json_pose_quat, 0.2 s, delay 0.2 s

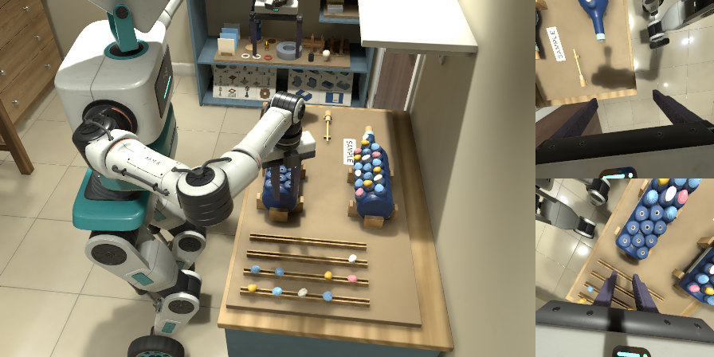R 440 -176 168, 1 1 -100, 95 30 1, 36. L 431 383 254, 0 0 -100, -99 12 0, 128. Base. Camera 385 -976 988, 1 72 -69, 100 -1 0
{"right": {"position": [0.440, -0.176, 0.168], "rotation": [0.002, 0.591, 0.807, 0.005], "gripper": 0.036}, "left": {"position": [0.431, 0.383, 0.254], "rotation": [0.000, 0.663, -0.749, 0.000], "gripper": 0.128}, "base": [0.000, 0.000, 0.000]}

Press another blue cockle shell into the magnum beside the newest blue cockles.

{"right": {"position": [0.428, -0.281, 0.141], "rotation": [0.001, 0.652, 0.758, 0.003]}, "left": {"position": [0.431, 0.383, 0.253], "rotation": [0.000, 0.663, -0.749, -0.001]}}
